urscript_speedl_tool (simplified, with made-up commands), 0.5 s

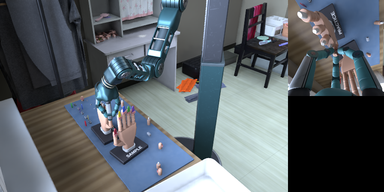R -168 635 866, -1 100 0, 94 1 -33, 12, tips 0 -14 152, 12 7 152, -13 7 152. Base. Camera 783, -2 53 85, 100 4 0

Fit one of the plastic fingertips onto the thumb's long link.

speedl(in_tool([-0.007, -0.023, -0.078, 0.00, 0.00, -0.12]), a=5)
rq_move(226)
set_thumb([0.000, -0.008, 0.001])
set_index([0.007, 0.004, 0.001])
set_middle([-0.005, 0.004, 0.000])
set_base([0.000, 0.000, 0.000])
